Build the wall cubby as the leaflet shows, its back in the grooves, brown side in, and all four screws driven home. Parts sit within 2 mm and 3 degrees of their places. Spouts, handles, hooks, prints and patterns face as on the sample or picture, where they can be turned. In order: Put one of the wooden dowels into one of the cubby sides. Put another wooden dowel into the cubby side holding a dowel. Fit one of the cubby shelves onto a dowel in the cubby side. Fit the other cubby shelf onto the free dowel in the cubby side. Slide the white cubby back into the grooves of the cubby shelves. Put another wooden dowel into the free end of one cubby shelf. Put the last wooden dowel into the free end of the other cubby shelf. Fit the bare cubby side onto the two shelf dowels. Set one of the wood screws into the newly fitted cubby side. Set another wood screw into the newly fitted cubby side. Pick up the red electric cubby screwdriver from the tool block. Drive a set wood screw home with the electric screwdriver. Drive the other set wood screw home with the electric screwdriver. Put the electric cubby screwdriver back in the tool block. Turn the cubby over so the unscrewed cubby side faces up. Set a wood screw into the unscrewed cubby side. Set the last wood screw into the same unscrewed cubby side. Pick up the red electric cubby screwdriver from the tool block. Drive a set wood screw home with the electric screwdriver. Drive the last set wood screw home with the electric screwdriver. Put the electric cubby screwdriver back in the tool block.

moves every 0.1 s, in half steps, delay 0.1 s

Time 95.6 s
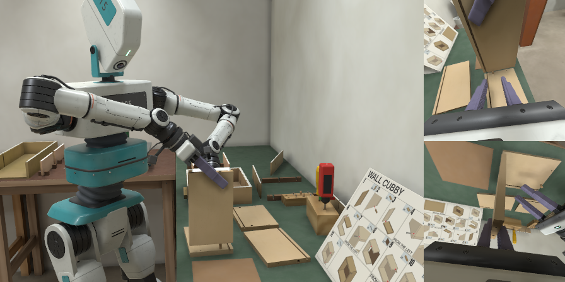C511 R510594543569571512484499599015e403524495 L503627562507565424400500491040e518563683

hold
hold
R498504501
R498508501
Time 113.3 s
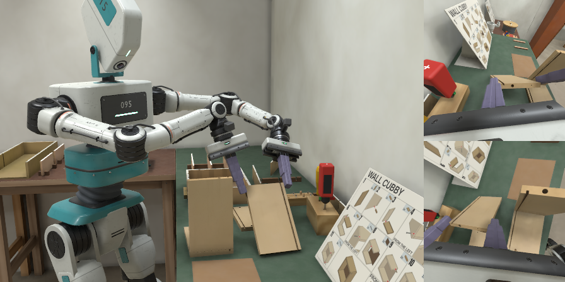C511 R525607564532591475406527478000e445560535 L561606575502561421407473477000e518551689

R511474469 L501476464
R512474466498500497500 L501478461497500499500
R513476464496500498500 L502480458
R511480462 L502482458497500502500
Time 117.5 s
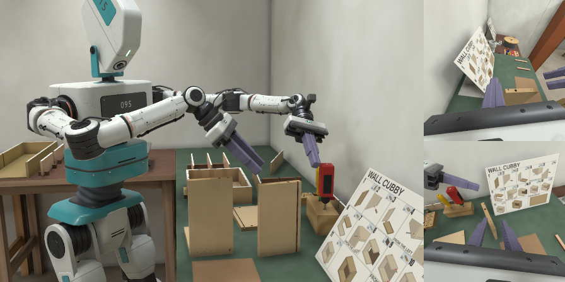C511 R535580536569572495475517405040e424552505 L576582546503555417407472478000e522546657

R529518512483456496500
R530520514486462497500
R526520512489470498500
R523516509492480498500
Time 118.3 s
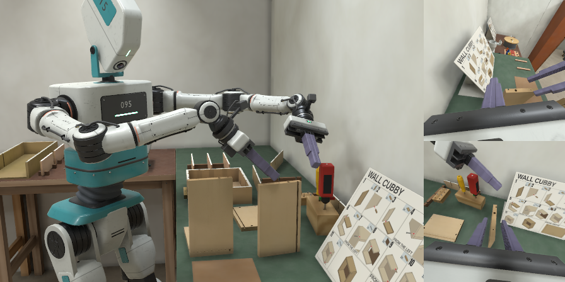C511 R545587540569571516522500403040e427554508 L576582546503556417407472478000e522546657

hold
R502502499
R508510502500498500500
R515518505500496500500
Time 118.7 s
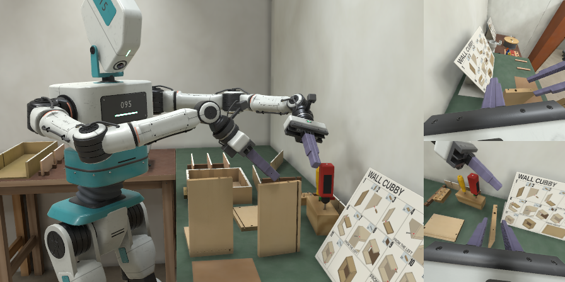C511 R545587540569571516523500403040e428555508 L576582546503555417407472478000e522546657

R522528505500496500500 L500500500
R529532508
R534536509
R536538508
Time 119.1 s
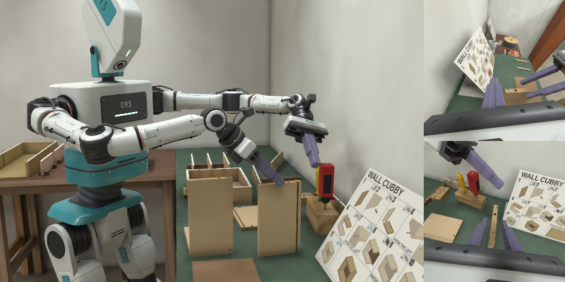C511 R549592541568571518526500403040e431557512 L576582546503556417407472478000e522546657

R533536507
R530530507500500500460
R523522507
R515516505
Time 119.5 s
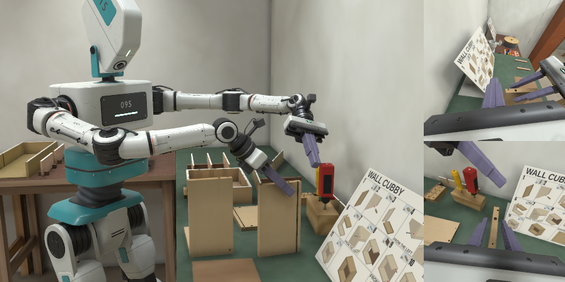C511 R556599543568571518526500403040e437559520 L576582546503556417407472478000e522546657

R508510502499500498500
R504504500
hold
hold
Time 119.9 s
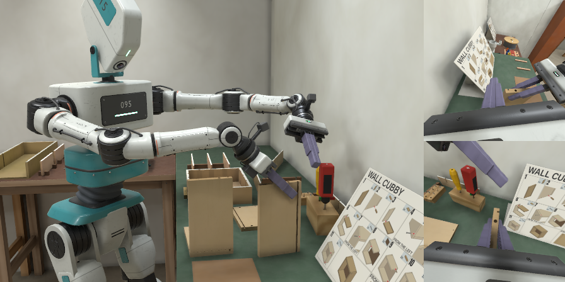C511 R559602544568571518526500403015e438559522 L576582546503555417407472478000e522546657

hold
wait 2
L484512520499504498540
R500498500 L467526542501508497500
R501490502 L456536561502512496500
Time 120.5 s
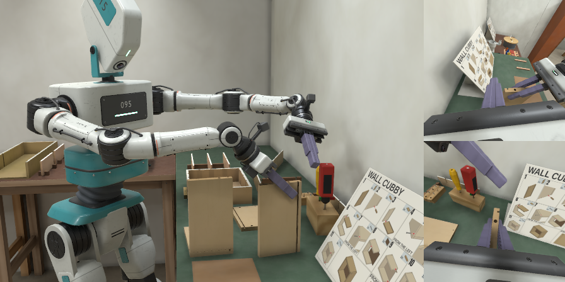C511 R559602544568571518526500403015e438559522 L574583548502555417406473479000e522547660

R498478504 L446544568502516496500
R491466513502500499500 L438548575501518494500e490512585
R483460525502502499500 L434552579502520492500e484512583
R470456543503504501500 L432552579502520492500
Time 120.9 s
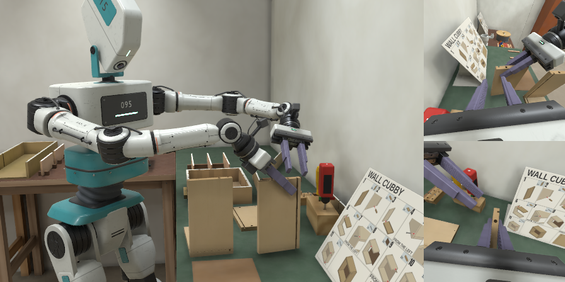C511 R558599545569570519526500403015e438558521 L563592562496557418403476489040e521550678

R456460558503506501500 L429552578502520492500
R441468568502506499500 L428552577504520491500
R428474574502506499500 L426550573502518489500
R417480571500506500500 L422550568502518489500
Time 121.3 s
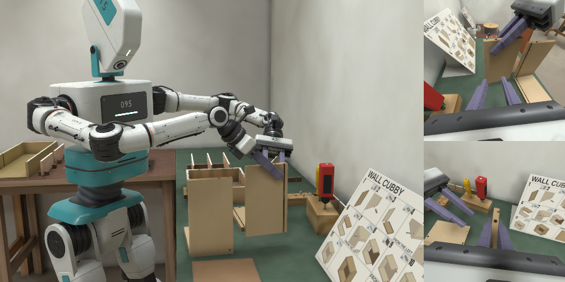C511 R551592555569570517522501402015e434556515 L550602577489558419402483500040e515553696

R409486565498504501500 L420548567504518491500
R403494559497504502500 L415546563504518491500
R399498557497504502500 L410546557501516490500
R400502556497502502500 L407544547502514492500
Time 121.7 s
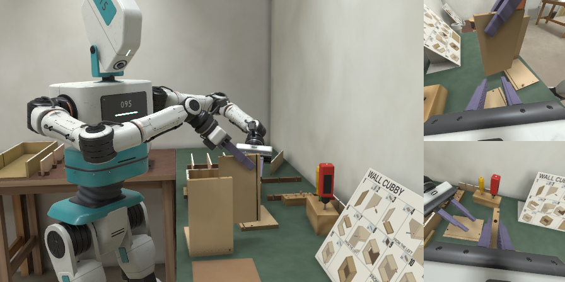C511 R529588571570570512517500402015e429555510 L530614594484561423401492515040e506553710

R405508555 L407542540502512492500
R418510550501500502500 L418538531503510493500
R433510544 L431532522502508496500
R455510533 L449524513501506497500
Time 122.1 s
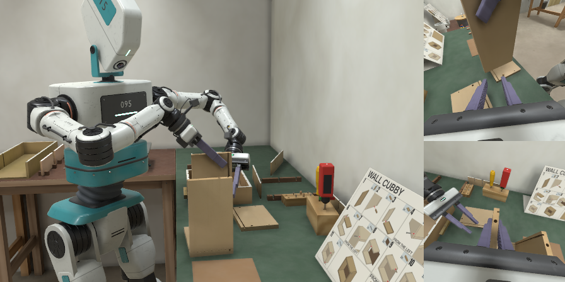C511 R508589582571570511516499401015e428557509 L510623603481563425403499523040e499551718

R473506522501500502500 L468518506
R488502510 L485508502
hold
R500500500 L500500500
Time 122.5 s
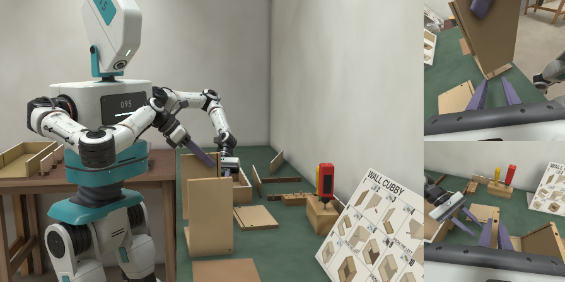C511 R502590587570570511516500401015e429559511 L502627604480564425403500525040e498551720

R500500500
R500500500 L502500499502500499500
R500504500
R501508502
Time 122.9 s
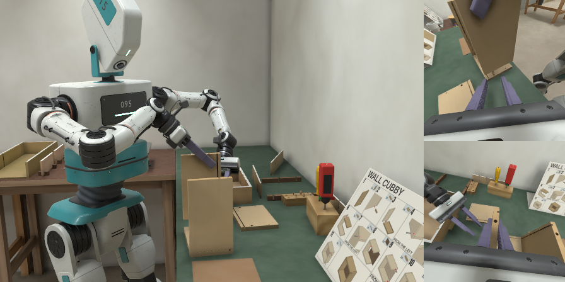C511 R502591587570570511516500401015e429559511 L502627604481564426403500525040e498551720

R502512503
R500512504
R499512503
R500512500
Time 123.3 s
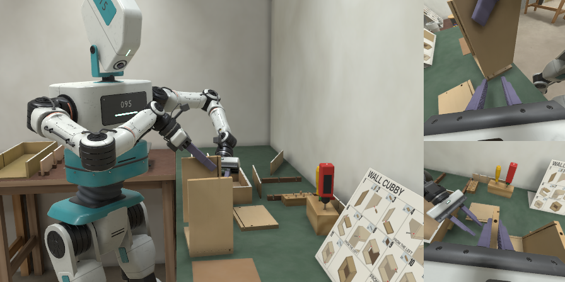C511 R502593588570570511516500401015e429561511 L502627604481564426403500525040e498551720

R499510498
R499508498
hold
R500506500
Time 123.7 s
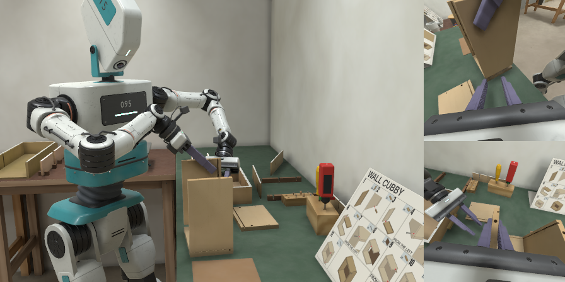C511 R502595588570570511516500401015e429562511 L502627604481564426403500525040e498551720

hold
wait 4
R498504501
R498506501
R500512500
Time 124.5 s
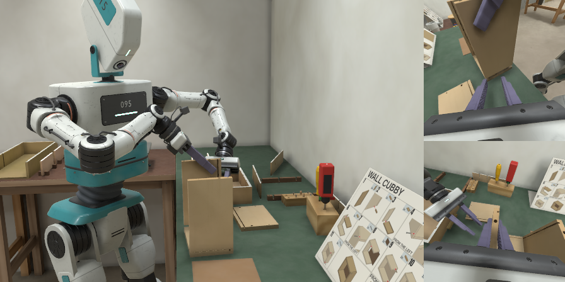C511 R502596588570570511516500401015e429562511 L502627604481564426403500525040e498551720

R500518500501498502500
R497524499 L500500500
R496530500e493510497
R496534500e494510499
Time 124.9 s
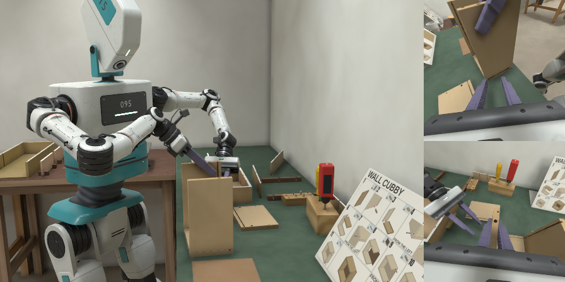C511 R502598588570570512517500401015e428564511 L502627604481564426403500525040e498551720

R496534500 L500500500
R496538500
R496540500
hold
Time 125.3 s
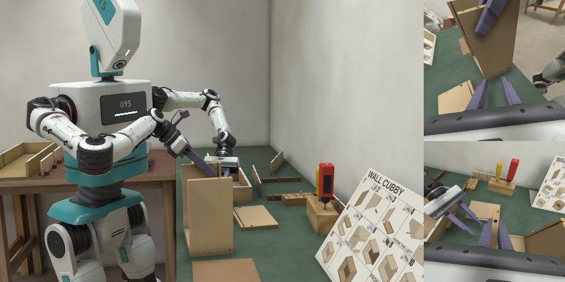C511 R502598588570570512517500401015e428563511 L502627604481564426403500525040e498551720

hold
R496532500
R497524499500500500525
R497514499
R498506501
R498502501
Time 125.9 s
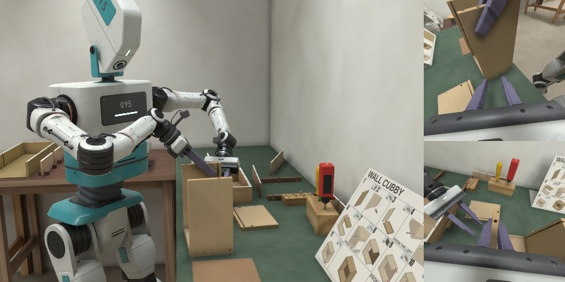C511 R502599588570570512517500401015e428563511 L502627604481564426403500525040e498551720

R498500501
R497490499
R492484498
R483476496
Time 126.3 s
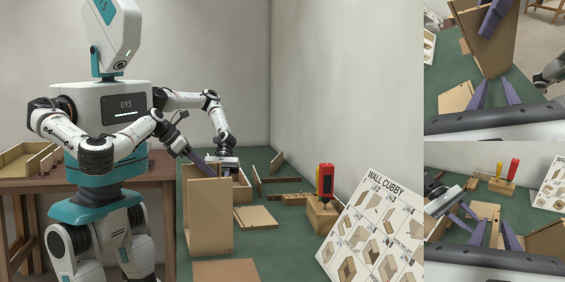C511 R501598588570570512517500401040e428563511 L502627604481564426403500525040e498551720

R475466494
R474454488501502502500
R477448482503502501530
R484444467503504501500
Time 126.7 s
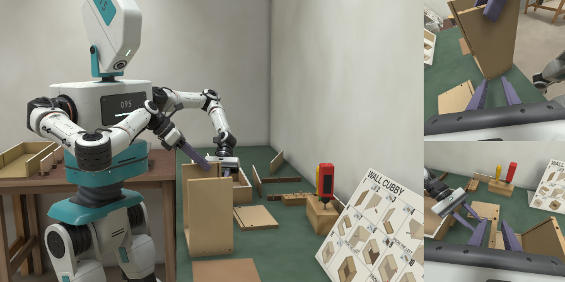C511 R497590587570570512516500401040e427559509 L502627604481564426403500525040e498551720

R492444453503506501500
R503450437506506501500e458472463
R514458420508508502500
R518472406511510502500
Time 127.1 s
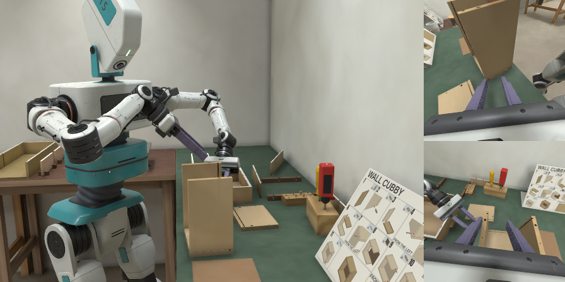C511 R495578577570570511513503401070e421553502 L502627604480564426403500525040e498551720

R520484397511510502500
R521496392511510502500
R522506389509510504500
R518514387508508505500
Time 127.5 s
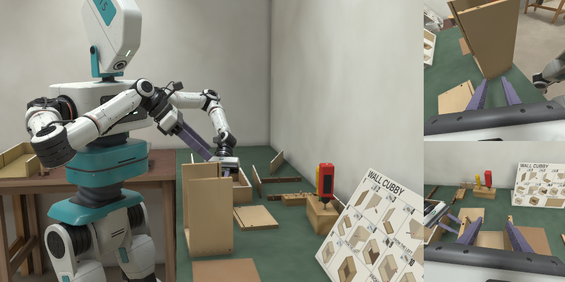C511 R499574555569571512505512401070e406554494 L502627604481564426403500525040e498551720

R515522389508506505500
R512532393506508506500
R510544396502508506500
R511558405498508508500
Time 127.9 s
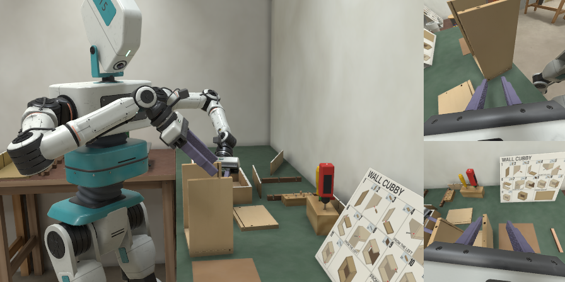C511 R503578533567573513500518402070e395557491 L502627604481564426403500525040e498551720

R509572416495508510500
R510586430491508508500
R511596443488510507500e500518504
R512604459488510507500e510522508
